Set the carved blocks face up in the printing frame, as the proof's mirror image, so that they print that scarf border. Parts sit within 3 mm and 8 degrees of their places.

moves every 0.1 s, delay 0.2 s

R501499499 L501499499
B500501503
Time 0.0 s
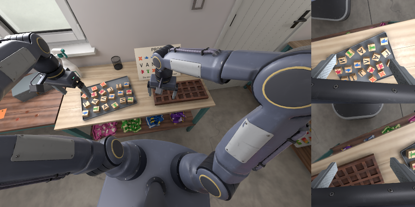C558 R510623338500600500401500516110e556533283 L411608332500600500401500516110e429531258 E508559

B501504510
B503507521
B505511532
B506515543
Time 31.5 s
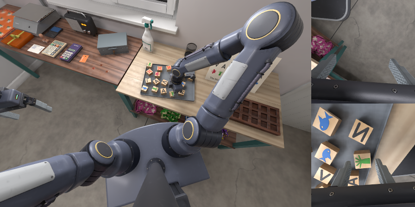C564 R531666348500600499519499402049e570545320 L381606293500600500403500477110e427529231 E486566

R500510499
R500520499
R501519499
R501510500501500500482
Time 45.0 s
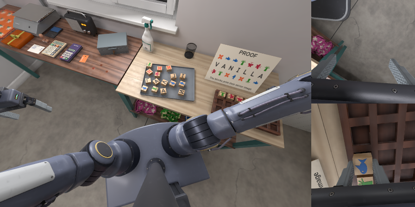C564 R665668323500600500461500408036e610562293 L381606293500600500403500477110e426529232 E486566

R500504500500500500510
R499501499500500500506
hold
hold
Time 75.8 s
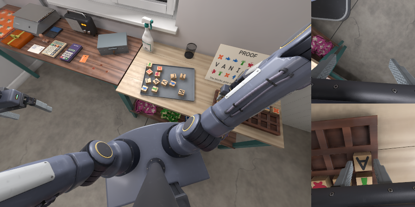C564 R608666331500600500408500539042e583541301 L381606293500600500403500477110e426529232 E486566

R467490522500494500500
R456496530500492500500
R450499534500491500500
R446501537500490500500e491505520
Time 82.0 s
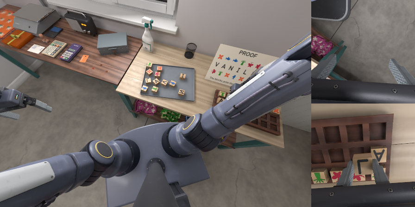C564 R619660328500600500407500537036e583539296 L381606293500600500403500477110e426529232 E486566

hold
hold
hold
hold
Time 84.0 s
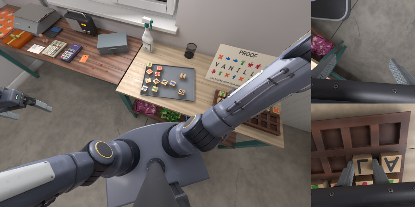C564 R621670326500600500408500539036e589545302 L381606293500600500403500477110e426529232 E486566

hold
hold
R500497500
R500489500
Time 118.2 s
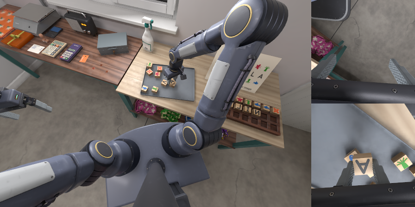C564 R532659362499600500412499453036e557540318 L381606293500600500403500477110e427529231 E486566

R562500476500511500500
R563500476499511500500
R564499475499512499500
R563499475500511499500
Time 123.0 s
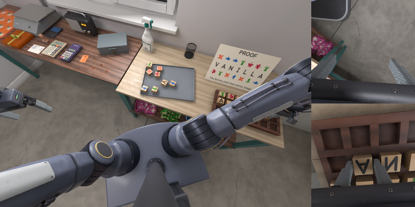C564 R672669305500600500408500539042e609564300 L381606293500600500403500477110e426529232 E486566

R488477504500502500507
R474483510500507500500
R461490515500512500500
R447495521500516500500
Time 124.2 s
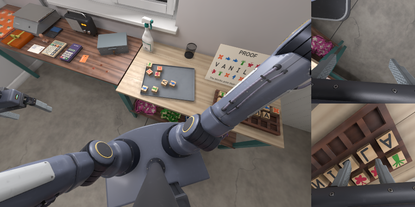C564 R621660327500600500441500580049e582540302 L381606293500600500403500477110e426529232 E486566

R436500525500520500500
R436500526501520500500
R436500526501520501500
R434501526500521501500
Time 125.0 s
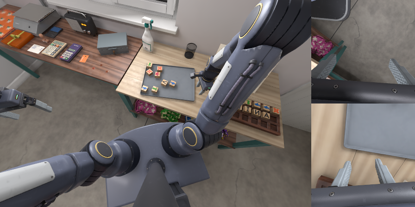C564 R569661349500600500494500600049e559535309 L381606293500600500403500477110e426529231 E486566

R436500525500520501500e458507513
R436500526500520501500
R436501525500520500500
R445504521501518500500
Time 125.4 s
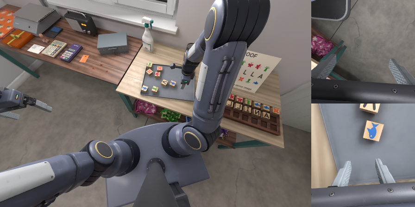C564 R540661362500600499526500597049e536538317 L381607293500600500403500477110e426529231 E486566

R454507518501516501500
R469510513501512501500
R481511508500507501500
R491508503500503500500
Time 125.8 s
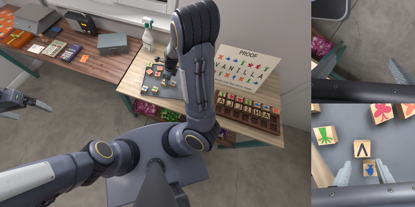C564 R521664370500600500547500588049e521544320 L381607293500600500403500477110e427529231 E486566

hold
hold
R501499500
R501501500
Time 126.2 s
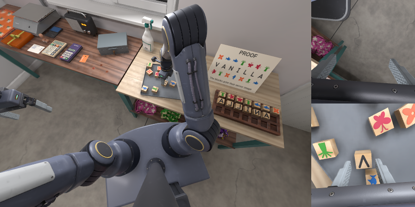C564 R518666371500600500549500587049e519546322 L381607293500600500403500477110e427529231 E486566

R501510500
R502519499
R502517499
R501509500500500501482
hold
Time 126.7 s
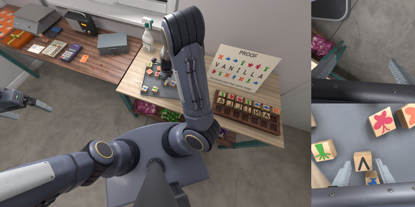C564 R518670371501600500549500587049e518548324 L381607293500600500403500477110e427529231 E486566

hold
hold
hold
hold
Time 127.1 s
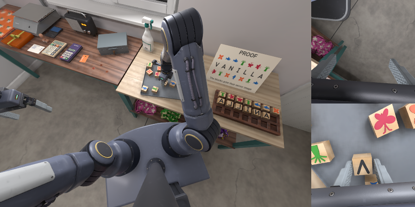C564 R519672371500600500549500587037e518550326 L381607293500600500403500477110e427529231 E486566

R501498499500500500493
R501489499
R501479499
R502472498
R505472497500499500500
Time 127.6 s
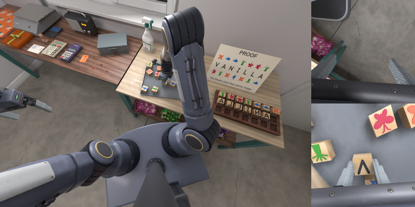C564 R519668371500600500549500587036e519547323 L381607293500600500403500477110e427529231 E486566

R515477494500496500500
R526484489500492500500
R541492483500488500500
R551497479500484500500
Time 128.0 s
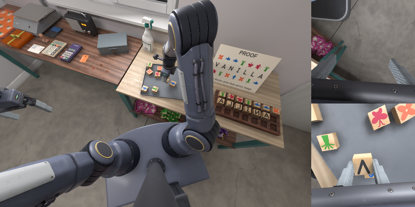C564 R524659369500600500544500590036e525541318 L381607293500600500403500477110e427529231 E486566

R558500476500483500500
R562500475500482500500
R562499475500483499500
R563499474500482499500
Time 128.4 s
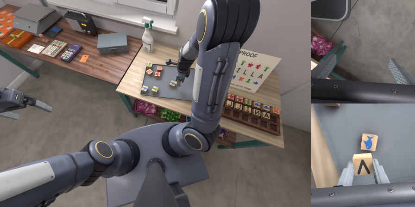C564 R543659361499600500525500597036e537537315 L381607293500600500403500477110e427529231 E486566

R562499474500482500500
R563500474500482500500
R562500475500483499500
R562500475500483499500
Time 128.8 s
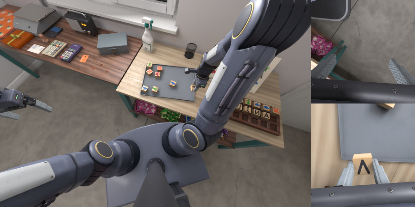C564 R571659348499600500497500600036e559534307 L381607293500600500403500477110e426529232 E486566

R563499474500482499500
R562499474500482500500
R562499474500482500500
R563500474500482500500
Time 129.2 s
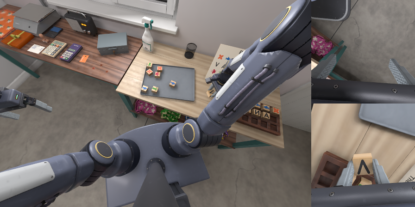C564 R596659338500600500473500596036e570535302 L381606293500600500403500477110e426529232 E486566

R562500474500482499500
R563500474500482499500
R562499474500482499500
R561500474500482499500
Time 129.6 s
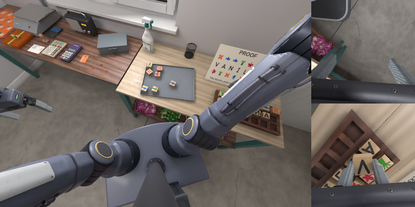C564 R618659328500600500453500588036e577538301 L381606293500600500403500477110e426529232 E486566

R562499474500482499500
R562500474500482500500
R563499474500482500500
R561500474500482500500
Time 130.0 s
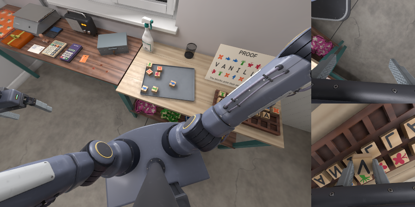C564 R643659318500600500432500574036e588544302 L381606293500600500403500477110e426529232 E486566

R561499474500482499500
R559500475500483499500
R552501478500484499500
R541504483500487499500
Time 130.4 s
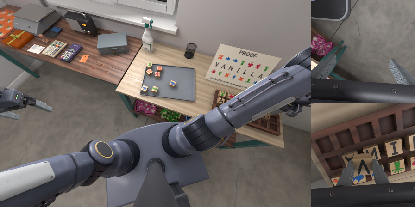C564 R668659307499600500416499554036e601556301 L381606293500600500403500477110e426529232 E486566

R528506489500491499500
R517508493500495499500
R508505497
R502501499
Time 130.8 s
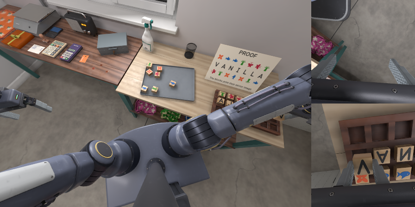C564 R683661300499600500408500540036e612568297 L381606293500600500403500477110e426529232 E486566

hold
hold
R499506500500499500500
R499512499
R499514499
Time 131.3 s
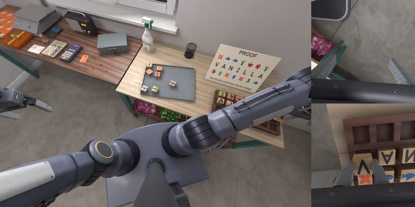C564 R685662300500600500408500539036e614571297 L381606293500600500403500477110e426529232 E486566

R499511499
R499509500
R499508500
R499506500
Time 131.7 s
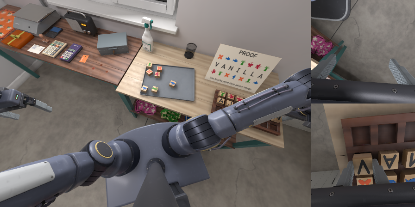C564 R684667300500600500408500538036e615573297 L381606293500600500403500477110e426529232 E486566

R499504500501500500510
R500501500501500500506
hold
hold
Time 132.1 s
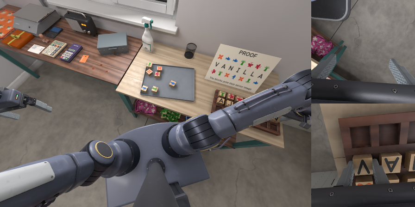C564 R684670300500600500408500538036e616574297 L381606293500600500403500477110e426529232 E486566

R499497499
R499489499
R498480499
R494476502
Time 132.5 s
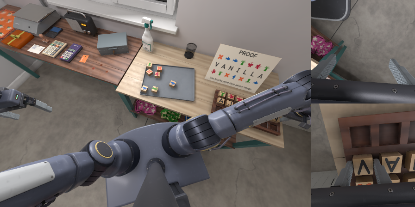C564 R684670300500600500408500538042e615574297 L381606293500600500403500477110e426529232 E486566

R487477505500498500507
R474483511500494500500
R461489516500490500500
R448495522500486500500
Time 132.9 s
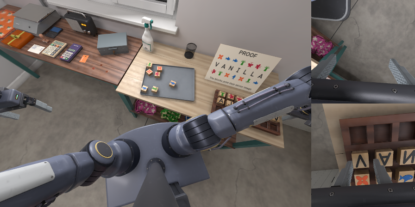C564 R681661301500600500407500537042e610565297 L381606293500600500403500477110e426529232 E486566

R440498525500484500500
R437499526500483500500
R435500527500482500500
R436500526499482501500
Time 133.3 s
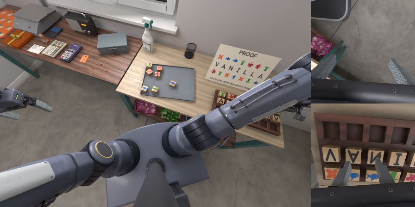C564 R660660311500600500402500517049e598551299 L381606293500600500403500477110e426529232 E486566

R436500527499483501500
R436500527500483501500
R435500527500482500500
R436500526500482500500
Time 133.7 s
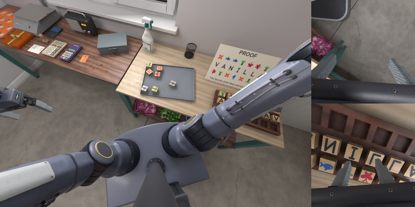C564 R638660321500600500400500496049e590544299 L381606293500600500403500477110e426529232 E486566

R437500527500483500500
R437501527500483501500
R437501527500483501500
R436500526500483501500
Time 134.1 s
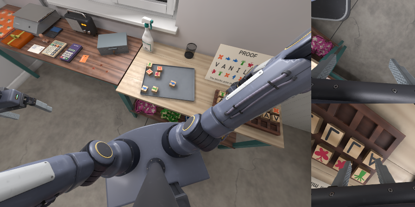C564 R612660333501600500404501471049e581539298 L381606293500600500403500477110e426529232 E486566

R436500526500483500500
R437500527500483500500
R436501527500482501500
R438500527501483501500
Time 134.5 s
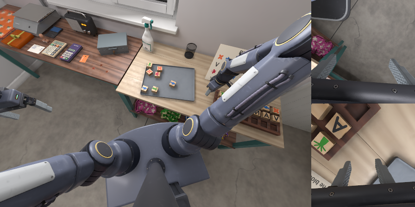C564 R583661346501600500416500446049e574538304 L381606293500600500403500477110e426529232 E486566

R436500527501482501500
R436500527500482500500
R439501525500483500500
R445504523500485500500
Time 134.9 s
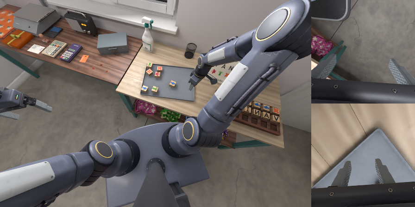C564 R560661356500600500430500429049e569539311 L381606293500600500403500477110e426529232 E486566

R455507518500487501500
R468510513500490501500
R480511508501494501500
R491507504501497500500
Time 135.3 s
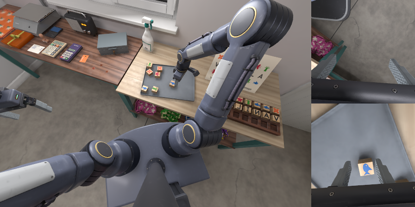C564 R536663367500600499449499414049e558545324 L381607293500600500403500477110e427529231 E486566

hold
hold
hold
R501500499
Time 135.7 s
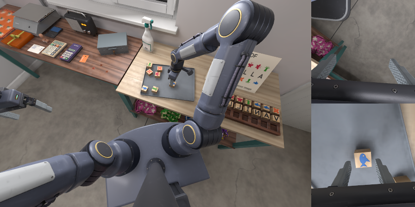C564 R533666369500600500452500412049e557546326 L381607293500600500403500477110e427529231 E486566

R500502499
R501511499
R501519498
R501517498
R500509499500500501482
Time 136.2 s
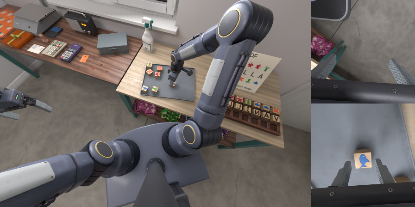C564 R533668369500600500452500412049e556547327 L381607293500600500403500477110e427529231 E486566

hold
hold
R501499500
hold
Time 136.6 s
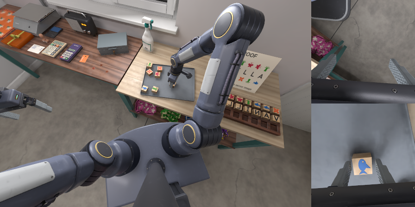C564 R533673368500600500452500412049e556549330 L381607293500600500403500477110e427529231 E486566

hold
R500498499500500500493
R500489499
R500479499
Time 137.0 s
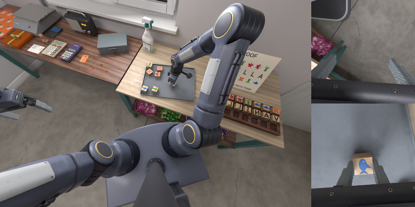C564 R533672368500600500452500412036e556549330 L381607293500600500403500477110e427529231 E486566

R501472498
R503471497500502500500
R510477493500511500500
R518484488500523500500
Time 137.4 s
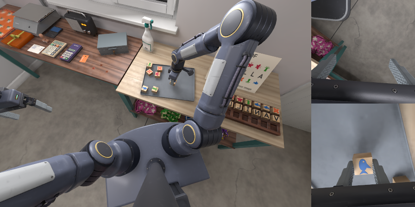C564 R533664368499600500452500412036e557546326 L381607293500600500403500477110e427529231 E486566

R528492481500536500500
R535497476500545500500
R540499473500550500500
R542499472500551500500
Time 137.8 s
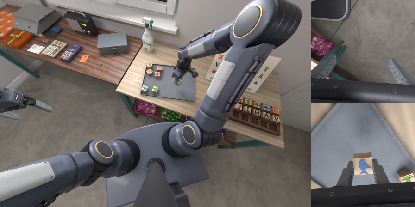C564 R543659361500600500418500443036e561539315 L381607293500600500403500477110e427529231 E486566

R543499471499551500500
R543500470499550500500
R543500471500550499500
R543500471500550499500
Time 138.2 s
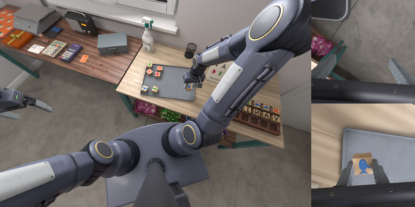C564 R560659349499600500401499512036e565535306 L381607293500600500403500477110e426529232 E486566

R542499471500550500500
R543499470499551500500
R543499470500551500500
R542500471500550500500
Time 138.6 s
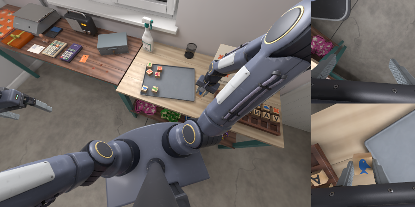C564 R577659337500600500433500574036e568533298 L381606293500600500403500477110e426529232 E486566

R543500471500551500500
R542500472499549500500
R536502476499544499500
R529504480500537499500
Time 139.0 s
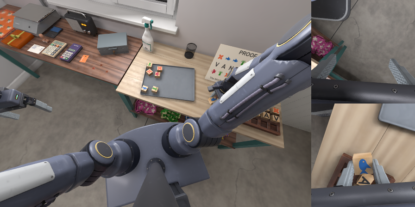C564 R594659325499600500498500600036e571533294 L381606293500600500403500477110e426529232 E486566

R519507487500525499500
R512509491500515500500
R505507496500507500500
hold
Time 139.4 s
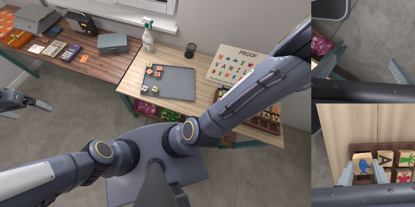C564 R603661319500600500536500593036e572534296 L381606293500600500403500477110e426529232 E486566

hold
hold
R500506500500499500500
R501512499
R501514499
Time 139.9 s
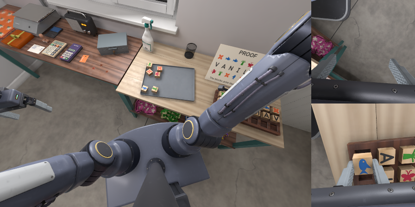C564 R603662319500600500539500592036e573535298 L381606293500600500403500477110e426529232 E486566

R500511499
R500509500
R500508500
R500506500
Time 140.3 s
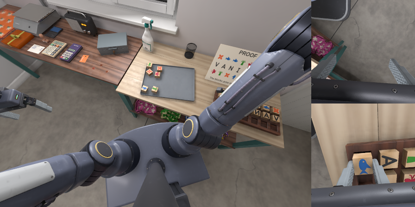C564 R604667319500600500538500592036e575538303 L381606293500600500403500477110e426529232 E486566

R500504499500500500510
R499502499500500500506
hold
hold
